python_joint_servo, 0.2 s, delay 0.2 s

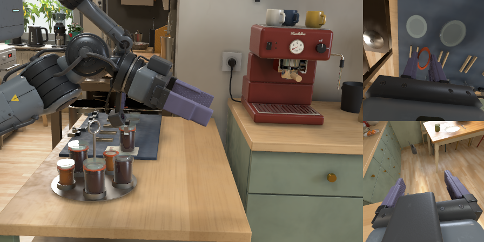R joints -8 22 -6 135 10 -59 16, 526 -291 1134, 93 -9 -36, -10 -100 0, 94. L joints 71 84 -119 58 -46 21 -107, 254 760 867, 0 0 -100, 0 -100 0, 28. Torso joints 513. Base. Camera 472 -960 1302, 2 96 -28, 100 -1 4
right.servo_j([-0.131, 0.385, -0.099, 2.348, 0.181, -1.026, 0.274])
right.gripper.move(0.094)
left.servo_j([1.244, 1.460, -2.084, 1.015, -0.805, 0.372, -1.861])
left.gripper.move(0.028)
torso.move(0.513)
base.move(0.000, 0.000, 0.000)

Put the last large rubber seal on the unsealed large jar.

left.servo_j([1.344, 1.491, -1.970, 1.299, -0.970, 0.143, -1.742])
left.gripper.move(0.027)
